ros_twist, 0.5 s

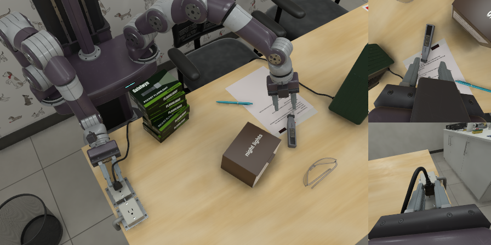R 488 -147 69, 96 -10 -26, -9 -99 4, 25. L 580 461 123, 28 15 -95, -61 -73 -30, 46. Camera 944 -144 954, -49 28 -83, 53 85 -3

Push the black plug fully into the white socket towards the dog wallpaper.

right_twist: {linear: {x: -0.002, y: -0.001, z: -0.023}, angular: {x: 0.00, y: 0.00, z: 0.00}}
right_gripper: {position: 0.015}
left_twist: {linear: {x: 0.000, y: 0.000, z: 0.000}, angular: {x: 0.00, y: 0.00, z: 0.00}}
left_gripper: {position: 0.046}
